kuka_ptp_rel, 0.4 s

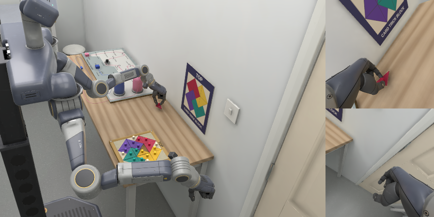R joints 88 69 -79 71 80 -58 -23, 476 -559 143, 0 0 -100, 100 0 0, 18, tips 15 24 125, 15 70 126, 7 43 74, -10 40 66, -22 39 60. L joints -10 51 41 45 -3 -62 -51, 681 192 38, 0 0 -100, -90 43 0, 1, tips 15 -35 124, 16 -59 124, 6 -44 66, -10 -41 59, -21 -40 54. Torso joints 661. Base. Camera -54 -1153 1094, 40 71 -58, 89 -44 8

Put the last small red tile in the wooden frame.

R: GRIP(17.7)
L: PTP_REL {A1 -11.57, A2 -5.69, A3 -0.83, A4 19.04, A5 -2.86, A6 -8.65, A7 11.86}
L: GRIP(0.0)
